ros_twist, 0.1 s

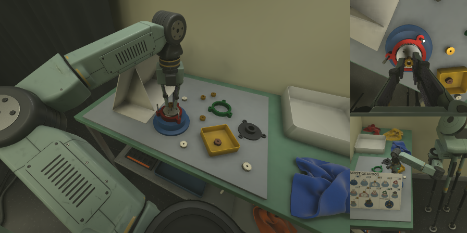R 621 169 123, 0 0 -100, 38 -92 0, 16. Base. Head 18 45. Camera 233 25 458, 67 22 -71, 31 -95 0

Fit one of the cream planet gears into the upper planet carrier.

twist: {linear: {x: 0.000, y: 0.000, z: -0.011}, angular: {x: 0.00, y: 0.00, z: 0.00}}
gripper: {position: 0.012}
cmd_vel: {linear: {x: 0.000, y: 0.000}, angular: {z: 0.00}}
head: {pan: 0.00, tilt: 0.00}
